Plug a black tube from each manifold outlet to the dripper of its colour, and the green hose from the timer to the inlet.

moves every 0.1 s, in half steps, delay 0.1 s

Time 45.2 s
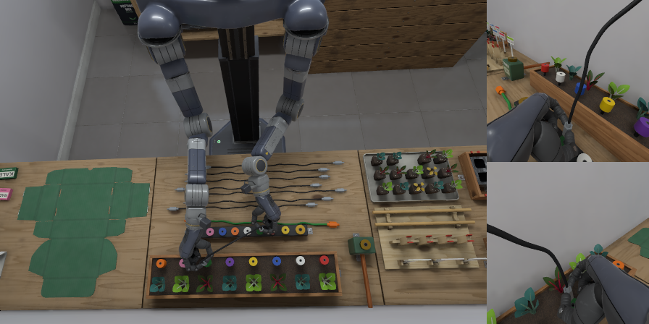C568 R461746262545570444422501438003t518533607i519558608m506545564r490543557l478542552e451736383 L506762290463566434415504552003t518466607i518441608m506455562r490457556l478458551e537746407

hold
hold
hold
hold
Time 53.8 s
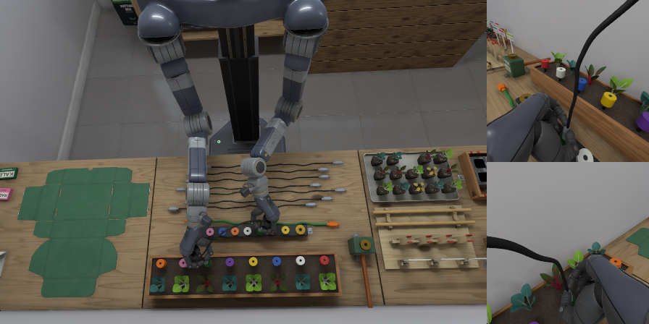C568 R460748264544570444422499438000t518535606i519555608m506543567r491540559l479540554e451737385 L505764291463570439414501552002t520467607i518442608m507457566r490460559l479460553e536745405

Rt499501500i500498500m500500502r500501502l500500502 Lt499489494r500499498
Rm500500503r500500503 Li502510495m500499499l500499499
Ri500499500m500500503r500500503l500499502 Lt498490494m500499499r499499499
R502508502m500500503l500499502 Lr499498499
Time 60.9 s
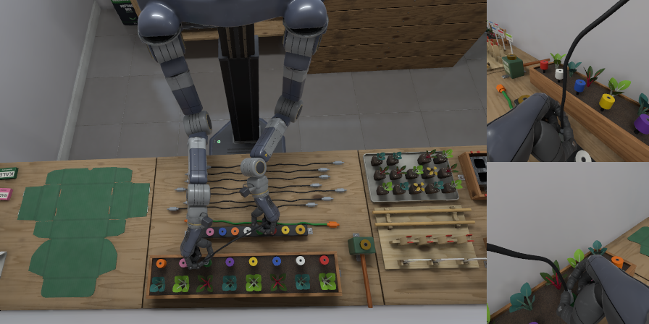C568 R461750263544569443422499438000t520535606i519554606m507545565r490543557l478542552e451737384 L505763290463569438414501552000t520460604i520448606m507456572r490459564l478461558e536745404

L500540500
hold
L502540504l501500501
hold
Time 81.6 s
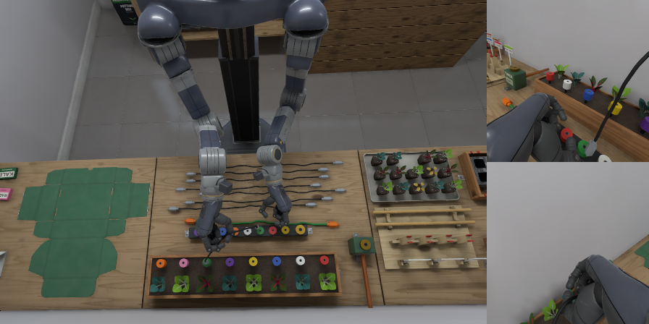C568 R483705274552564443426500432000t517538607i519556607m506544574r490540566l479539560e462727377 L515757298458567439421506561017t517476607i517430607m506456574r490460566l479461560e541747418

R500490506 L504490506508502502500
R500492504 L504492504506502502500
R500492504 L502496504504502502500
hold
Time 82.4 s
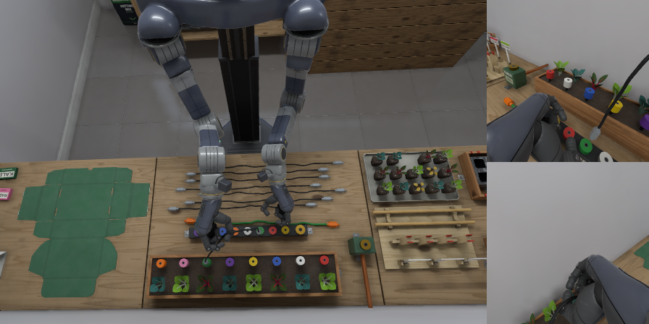C568 R482704274552564443426500432000t518538606i519556607m506544574r490540566l479539560e462727376 L516755299455570444423501563017t517476607i517430607m506456574r490460566l479461560e541747416

hold
hold
hold
Rt501500500
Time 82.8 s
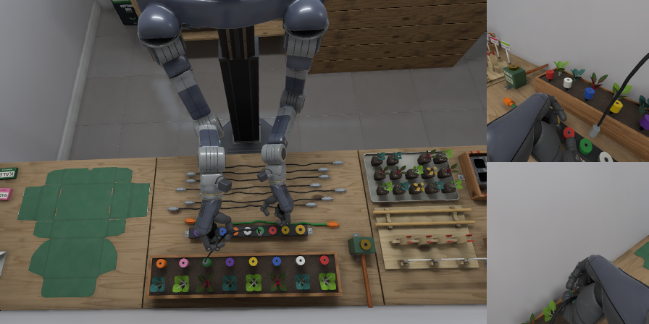C568 R482704274552564443426500432000t518537606i519556607m506544574r490540566l479539560e462727376 L515755299455570444423501563017t517476607i517430607m506456574r490460566l479461560e541747416

hold
hold
hold
hold
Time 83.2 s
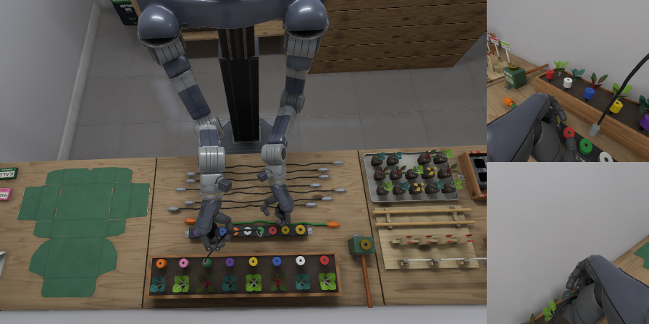C568 R482704274552564443426500432000t518537606i519556607m506544574r490540566l479539560e462727376 L516755299455570444423501563017t517476607i517430607m506456574r490460566l479461560e541747416

hold
hold
hold
hold
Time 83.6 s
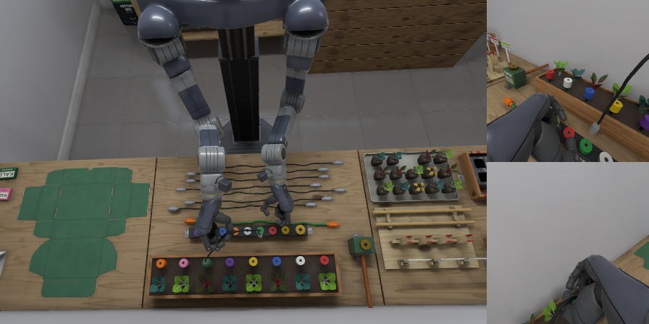C568 R482704274552564443426500432000t518537606i519556607m506544574r490540566l479539560e462727376 L516755299455570444423501563017t517476607i517430607m506456574r490460566l479461560e541747416

hold
hold
hold
hold
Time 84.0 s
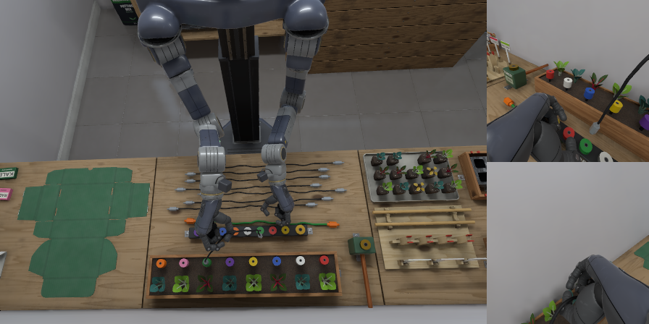C568 R482704274552564443426500432000t518537606i519556607m506544574r490540566l479539560e462727376 L516755299455570444423501563017t517476607i517430607m506456574r490460566l479461560e541747416

L488506486498500498500
L476516468498500496500
L464522456498500494500
L461522450498500494500
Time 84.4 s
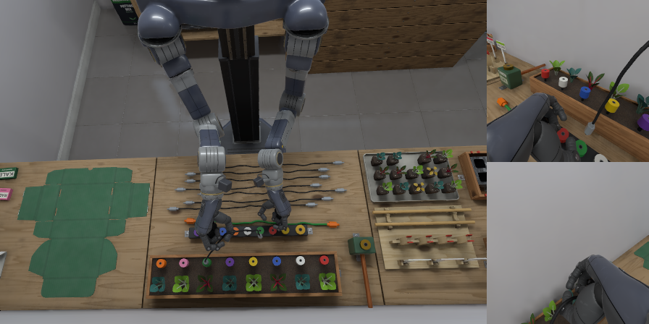C568 R483704274552564443426500432000t517538606i519556607m506544574r490540566l479539560e462727376 L512758294456570444423503563017t517476607i517430607m506456574r490460566l479461560e540747413

L464516458
L474508472498500500500
L486502488
L496500498
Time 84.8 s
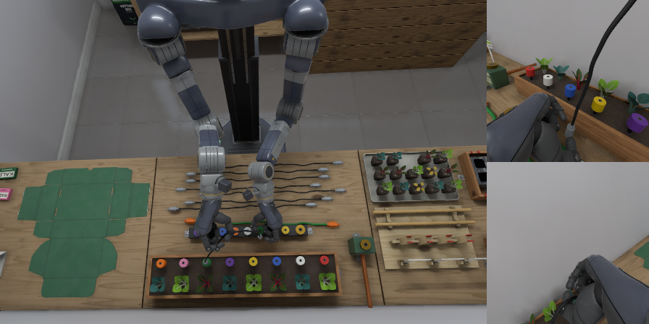C568 R482704274552564443426500432000t517538606i519556607m506544574r490540566l479539560e462727376 L505761285458570443423505563017t517476607i517430607m506456574r490460566l479461560e537745403

Rt501500500
hold
Lt500496500i500504501
L498498500t500488500i501511501
L494498498t501491500i501507500
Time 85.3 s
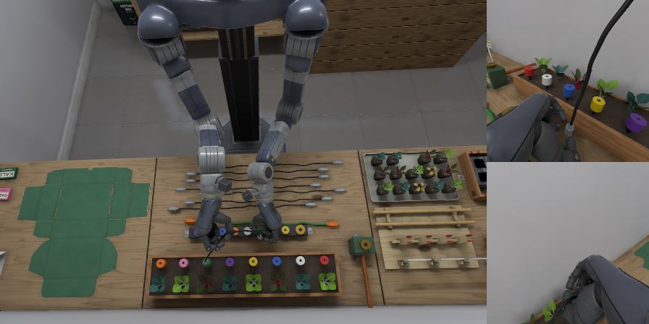C568 R482704274552564443426500432000t518538606i519556607m506544574r490540566l479539560e462727376 L505761285457570443423505563011t517472607i517434608m506456574r490460566l479461560e536745402

Lt501494498i501505497m500500499r500500499l500500499
Lt500504500i500504500m500500501r500500499l500500499
Lt500497500
Lt500496497i501508496m500500499r500500499l500500499
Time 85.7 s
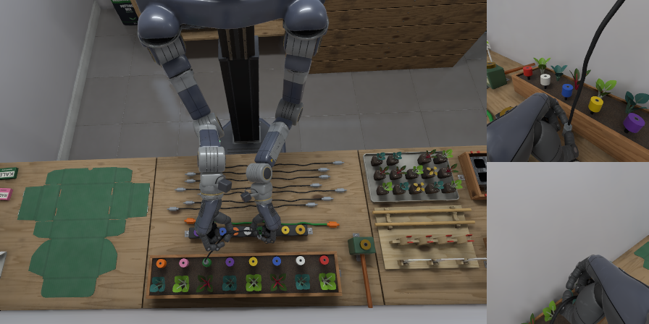C568 R482704274552564443426500432000t518538606i519556607m506544574r490540566l479539560e462727376 L504761284457570443423505563005t517468606i518440608m506457574r490460565l479461559e536745402

Lt502482490i504518488m500500497r500500497l500500497
Lt503480487i505522484l501500497
Lt502481489i504519487m500500497r500500497
Rt501499500 Lt502481489i504520487m500500497r500500497l501499498
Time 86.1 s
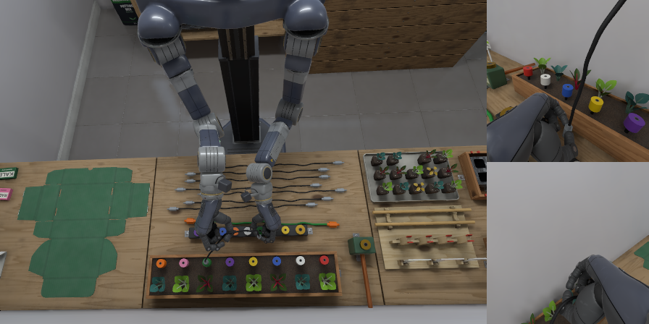C568 R482704274552564443426500432000t518538606i519556607m506544574r490540566l479539560e462727376 L504761284457570443423505563002t518466606i519442608m507456571r490460562l479461556e536745402

Lt502484491i504518489m500500497l500499498
Lt501486492i503516490m500500497r500500497l500500498
Lt501488493i503514492m500500497r500499497l500500498
Lt500490494i502511493m500500497l500499498
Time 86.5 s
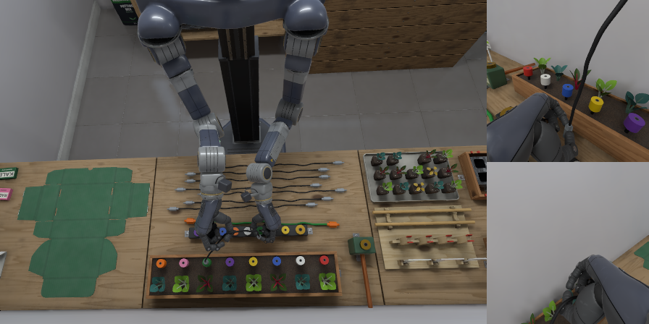C568 R482704274552564443426500432000t518538606i519556607m506544574r490540566l479539560e462727376 L504761284457570443423505563002t518467607i518442608m507456567r490460559l479460554e536745402

Lt500492495i502510494m500500497r500499498l500499498
Lt500494496i502508495m500500497r500499498
Lt500495497m500499498l500499499
Li501507496r499499499l500499499
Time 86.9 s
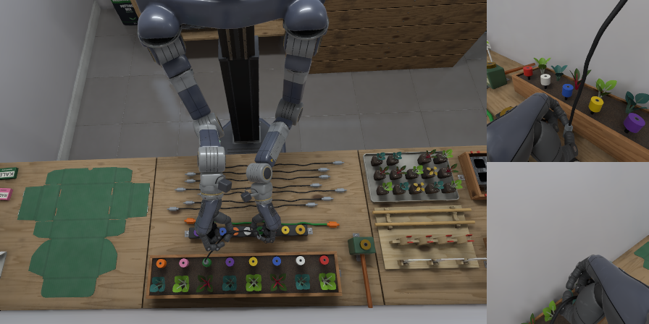C568 R482704274552564443426500432000t518538606i519556607m506544574r490540566l479539560e462727376 L504761284457570443423505563002t518467606i518442608m507456564r490459557l478459552e536745402

Li501507496m500499499r499499499
Rt501494500i499505501 Lr499498499
Rt501484500i498513500
Rt500476500i497519500
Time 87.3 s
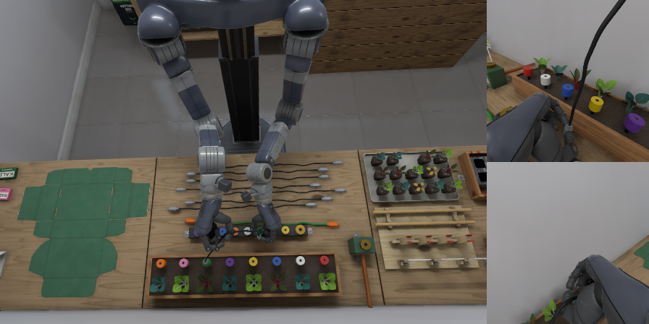C568 R482704274552564444426500433005t517532607i518561608m506544574r490540566l479539560e462727376 L504761284457570443423505563003t518467606i518442608m507455563r489457556l478458551e536745402

Rt500477500
Rt501482498
Ri500502500
hold
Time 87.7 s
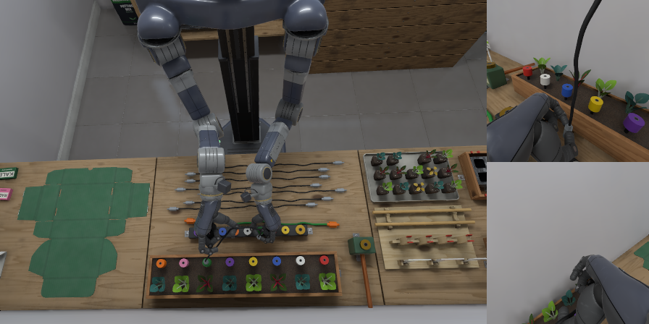C568 R482704274552564443426500432034t515511608i516576608m506544574r490540566l479539560e462727376 L504761284458570443423505563003t518467606i518442608m507455563r489457556l478458551e536745402

Rt503497497
Rt503499496
Rt503500496
Rt503500496
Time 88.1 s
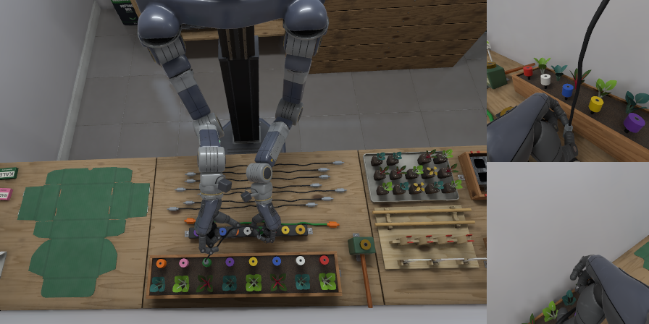C568 R482704274552564443426500432032t516513608i516576608m506544574r490540566l479539560e462727376 L504761284458570443423505563003t518467606i518442608m507455563r489457556l478458551e536745402

Rt503500496
Rt502499496
Rt502499496
R498496506
R488500518
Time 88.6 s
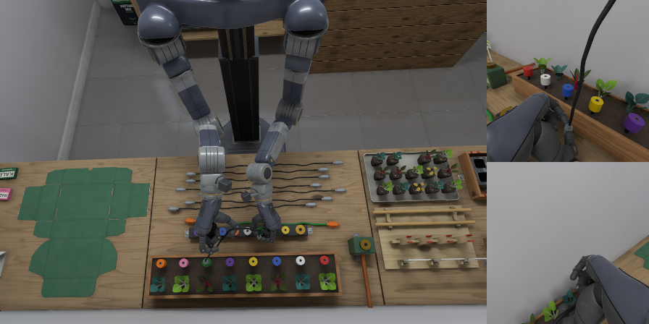C568 R482704274552564443426500432027t517518606i516576608m506544574r490540566l479539560e462727376 L504761284457570443423505563003t518467606i518442608m507455563r489457556l478458551e536745402

R476504532t501496497
R457506550
R443512563502498502500
R433518573504492508500t500495498
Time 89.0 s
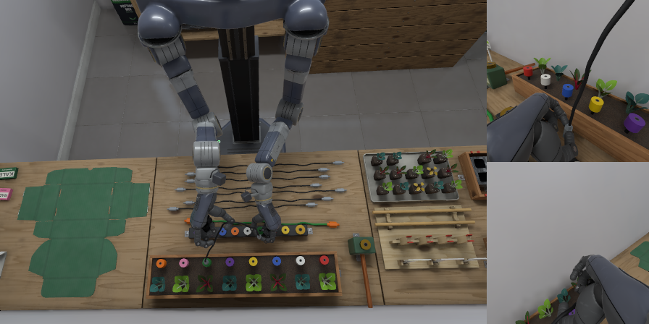C568 R477705280552564443426500432026t518519606i516576608m506544574r490540566l479539560e460731380 L504761284457570443423505563003t518467606i518442608m507455563r489457556l478458551e536745402

R427520577506484512500
R425522577508480516500t499495498
R427524577508478518500
R431524581508476518500 L504500506502498502500
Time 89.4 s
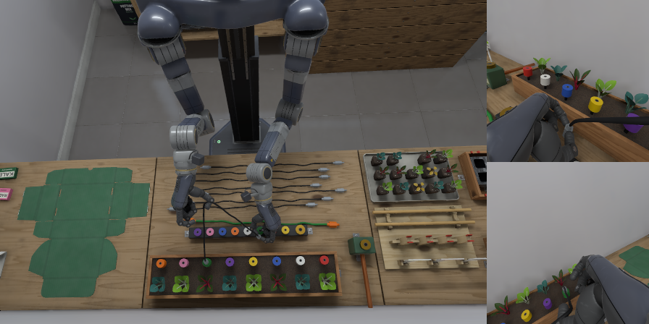C568 R460712297551572453435496424028t516517606i516576608m506544574r490540566l479539560e449740391 L504761284457570443423505564003t518467607i518442608m507455563r489457556l478458551e536745402

R431520585510476518500 L506502512504496502500i502509495
R429518591510474518500 L510502518506494504500t499492495i502510494
R427516599508472518500t497492495 L512502522508492504500t499490494i502511493
R423514605508472520500t493488494 L516502524510488506500t501487493i502512494
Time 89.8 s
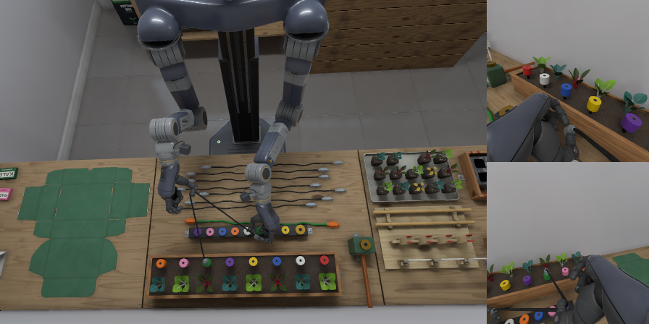C568 R449722309547581466449493414021t522524609i516576608m506544574r490540566l479539560e444744399 L503761284457570444422502563006t518469608i519442608m507455563r489457556l478458551e536745402

R512486506498504496500t489479494i500503500 L488482510494506500500t502489494 B500500500
R514478502494508492500t485473492 L480474510488510496500t501493497
Rt487477492 Lt501493497
Rt490482492 Lt501493497
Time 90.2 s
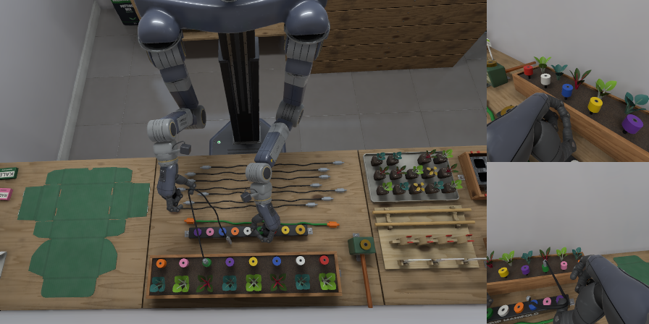C568 R447725312544584469453493412023t520523608i516578608m506544574r490540566l479539560e442745402 L504760285457570443422502563000t518460603i522450604m507455563r489457556l478458551e536745403

Lt501492497
Rt491482492 Lt499504503i497493504m500501508r501503507l501502506
R488480530498500500500t492482492 Li497493503
R488480528t492483492 Lr500502506
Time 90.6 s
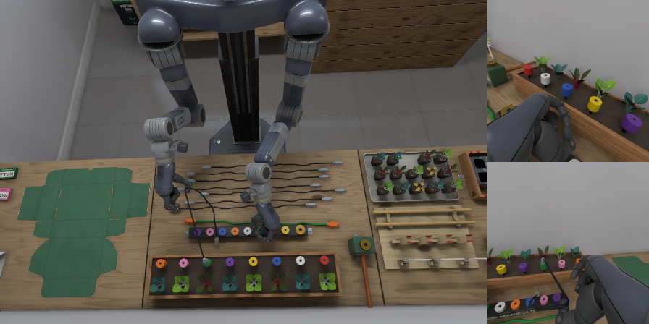C568 R446726312545584470454492411022t518524608i516579608m506544574r490540566l479539560e442745403 L503760285457570443422502562000t518460605i521446607m507456567r490459559l478460554e536745403

Lm500500506
Rt493484492 Lr500500502l500500502
Rt493484492 Lm500500502r500500502
Rt493484492 Lm500500501r500500502
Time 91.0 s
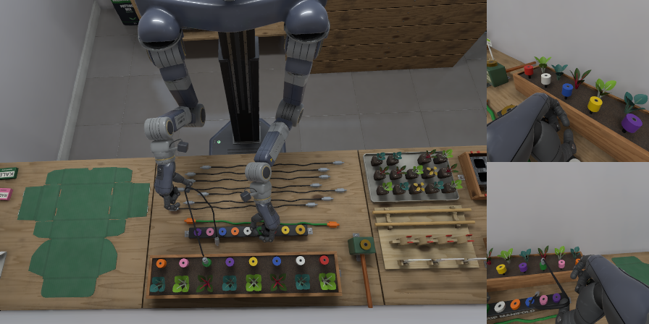C568 R446726313544584470455492411022t517525608i516579608m506544574r490540566l479539560e442745403 L503760285457570443422502562000t517464607i519442608m507457574r490460563l479460557e536745403

Rt494484492 Lr500500502l500500501
hold
hold
Rt501496496 Ll501501501
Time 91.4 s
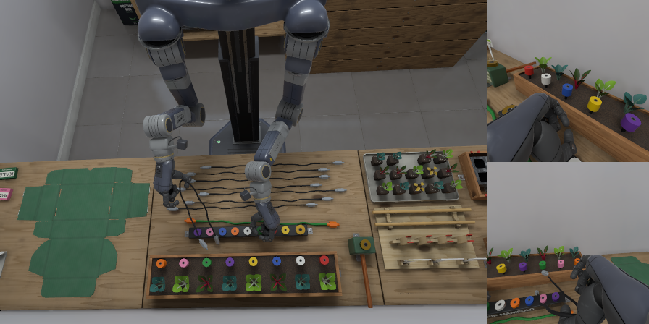C568 R445724315544584469454492411031t512515607i516579608m506544574r490540566l479539560e442745403 L503760286457570443422503563000t517464607i519442608m507457574r490460566l478460559e536745403

Rt504498498
Rt505498498
hold
Rt503497498
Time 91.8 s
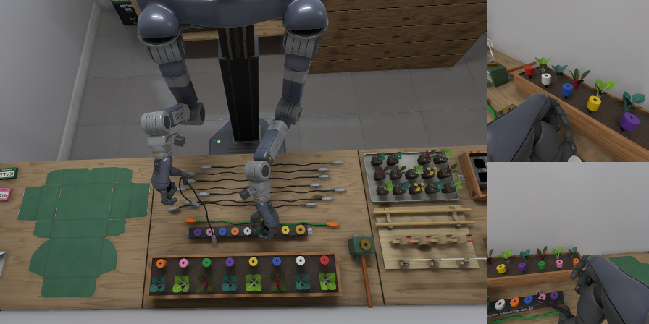C568 R444724315545584469454492411031t514516607i516579608m506544574r490540566l479539560e442745402 L503760286457570443422503563000t517464607i519442608m507457574r490460566l479461560e536745402

L500496506
hold
hold
Rt500498498
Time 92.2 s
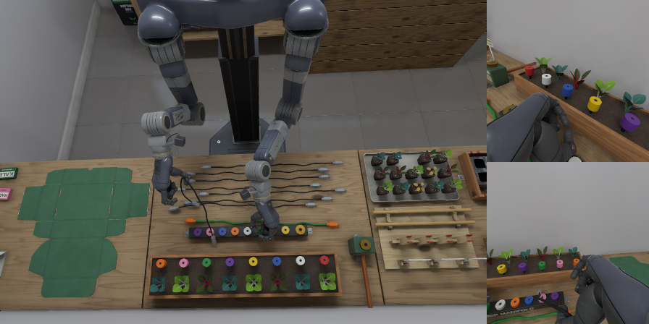C568 R444724316545584469454492411031t517515607i516579608m506544574r490540566l479539560e442745402 L503760286457570443422503562000t517464607i519442608m507457574r490460566l479461560e536745402

Rt500504499i500495500 Lt501509501i499492500
Rt499505499 Lt500512500i498488500
Rt499505500i500495500
Rt500504500i501495500
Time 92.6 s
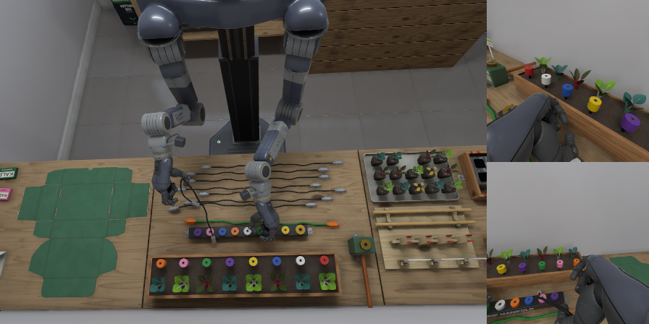C568 R444724315545584469454492411025t517519606i516574608m506544574r490540566l479539560e442745402 L503760286457570443422503562013t517473607i517433608m507457574r490460566l479461560e536745402

Ri501495500
Rt501502500i501495500
Rt500502500i500495500
Rt500502500i500495500
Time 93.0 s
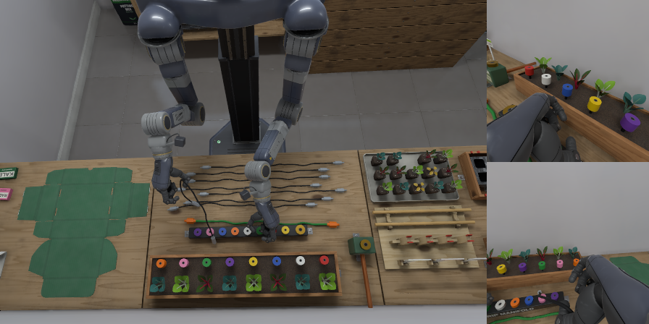C568 R444724316545584469454492411019t517522606i517569608m506544574r490540566l479539560e442745402 L503760286457570443422503562017t517476607i517430608m507457574r490460566l479461560e536745402

Rt500503500i500495500
Rt501504500i501495500
Rt501504500i501495500
Rt501504500i501495500
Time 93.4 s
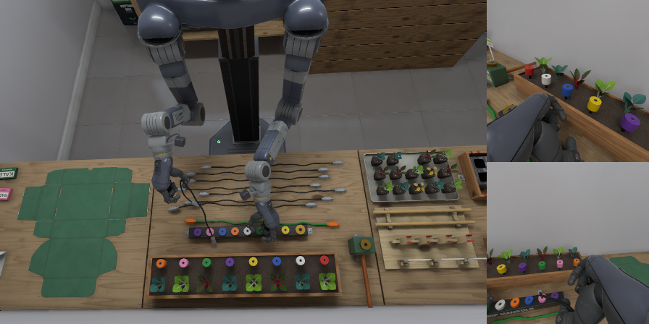C568 R444724316545584469454492411012t517526607i518563608m506544574r490540566l479539560e442745402 L503760286457570443422503562017t517476607i517430608m507457574r490460566l479461560e536745402

Rt500504500i500495500
Rt500504500i500496500
Rt500504500
Rt500504500
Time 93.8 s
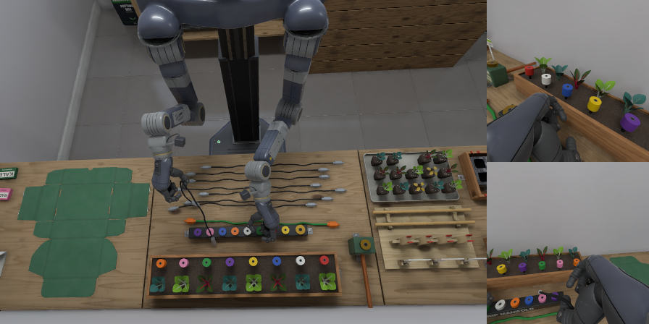C568 R444724316545584469454492411005t517530607i518558608m506544574r490540566l479539560e442745402 L503760286457570443422503562017t517476607i517430608m507457574r490460566l479461560e536745402

Rt500504500
Rt500504500
Rt500502499
Rt501503497i501495497m500500499r500500499l500500499
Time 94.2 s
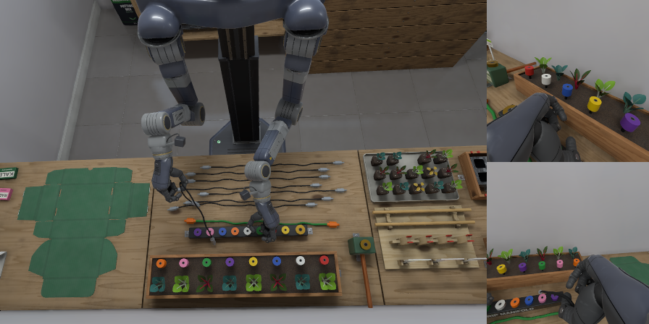C568 R444724316545584469454492411000t517536607i518557608m506544574r490540566l479539560e442745402 L503760286457570443422503562017t517476607i517430608m507457574r490460566l479461560e536745402

Rt500501500i500499500m501500500r499500500l499500500
Rt501502498i501496498r500500499l500500499
Rt501507497i501493497m500500497r500500497l500501498
Rt500500499i500499500m499500500r500501500l501500500
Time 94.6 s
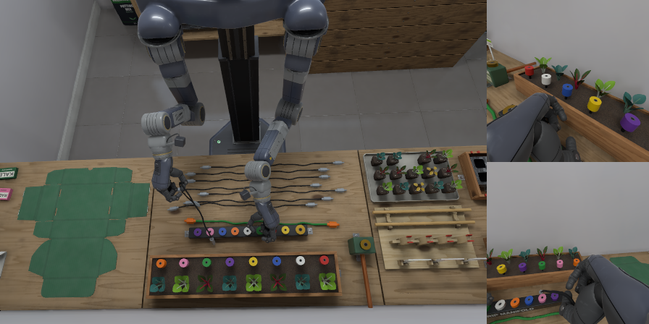C568 R444724316545584469454492411000t518538605i519554607m507543574r490540565l478539559e442745402 L503760286457570443422503562017t517476607i517430608m507457574r490460566l479461560e536745402

Rt499499502i499504502r500500501 L498498506
Rt499497503m500500502 L496496512500502500500
Rr500500501l500500501 L492494518500502502500
L488492522500502502500
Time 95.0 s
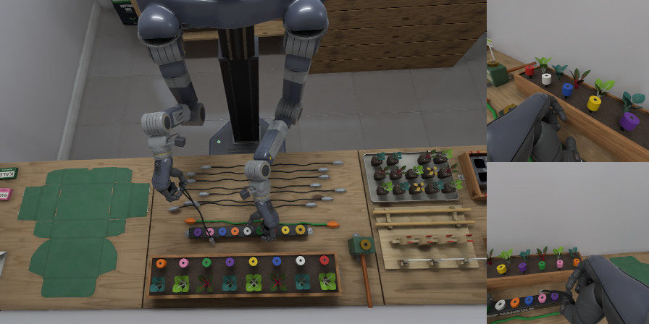C568 R444724316545584469454492411000t517538606i519555608m506543574r490540566l479539559e442745402 L502759287457570443422503563017t517476607i517430608m507457574r490460566l479461560e536745402

R502494494500502498500t500501500 L486490524498502502500
R506486480500504492500t500501499 L486490528498504502500
R510480468500506490500 L484488532
R510476466498508490500 L482488534500504502500
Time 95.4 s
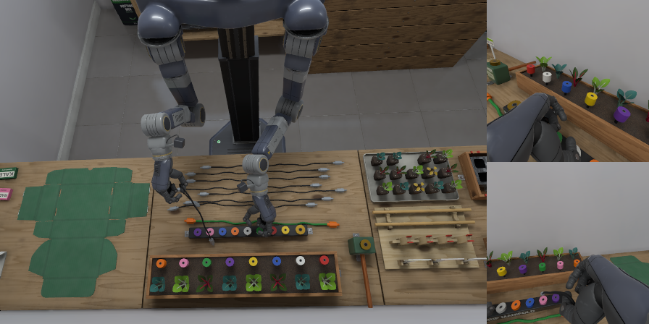C568 R445722312547582469452494412000t517538607i519556608m506543574r490540566l479539560e443744397 L499757293454569444424502565017t517476607i517430608m507457574r490460566l479461560e537746407

R510474468498510488500t501500499 L480488536498504502500
R512472470498508488500 L480488538498504502500
R512470472496508490500 L479486540500504502500
R512468474496508490500 L480486538500506502500
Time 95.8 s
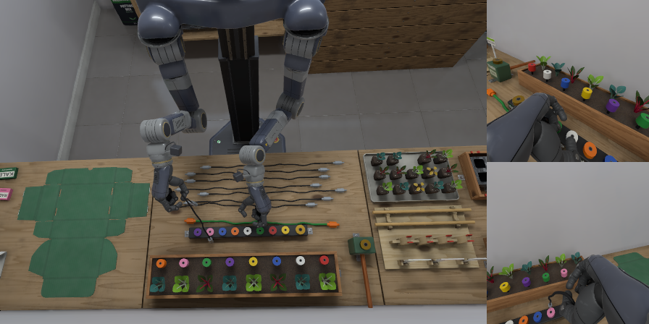C568 R447717305551578465447497415000t518538606i519556608m506543574r490540566l479539560e445741391 L495755299452568444425501566017t517476607i517430608m507457574r490460566l479461560e538747410

R512466476496508490500 L482488532498504502500
R512466478496508490500 L484490528498504502500
R512464480496508490500t500500501 L484492526
R514462480494508492500 L488492524500502502500
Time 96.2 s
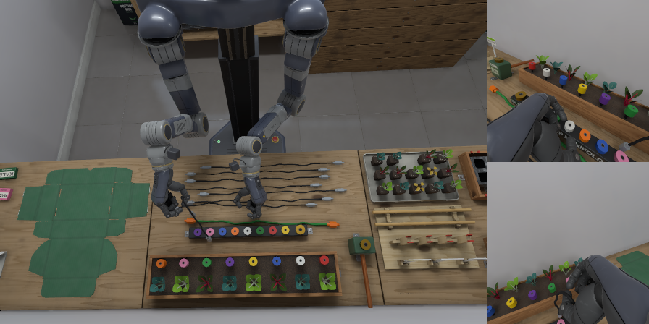C568 R451709299555573459441499419000t518538606i519556608m506543574r490540566l479539560e448737383 L490753307449567446428501569017t517476607i517430608m507457574r490460566l479461560e539747415

R514462484494508492500 L490494520500502502500
R512464486494506492500 L492494516
R508472490496504494500 L494494512
hold
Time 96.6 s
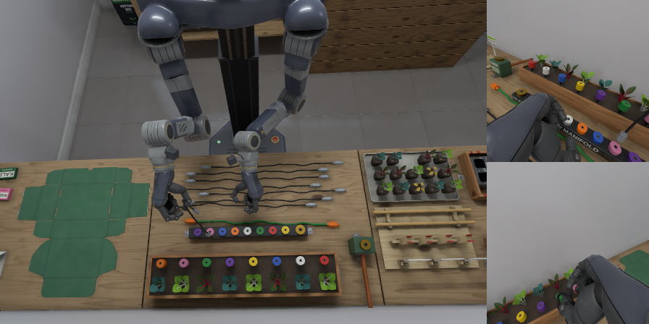C568 R453702295557568454437500422000t518537607i519556608m506543574r490540566l479539560e450734380 L488751310448566446428500570017t517476607i517430608m507457574r490460566l479461560e540747416

R502496502
hold
Rt499501499
hold
